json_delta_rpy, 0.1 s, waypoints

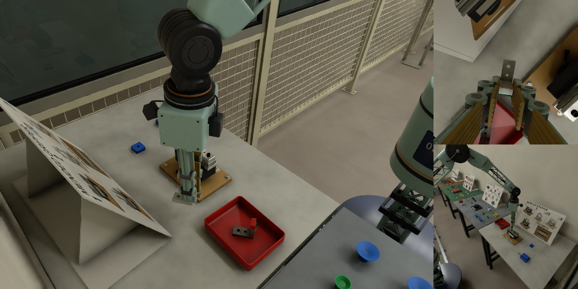R 870 -323 94, 1 -1 -100, -82 -57 0, 21. Camera 1172 63 635, -53 -55 -64, -73 68 3

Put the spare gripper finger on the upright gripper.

{"arm": {"position": {"x": -16.2, "y": -20.8, "z": 69.1}, "rotation": {"roll": 0.2, "pitch": 0.3, "yaw": -9.8}, "grip": 0.05}}
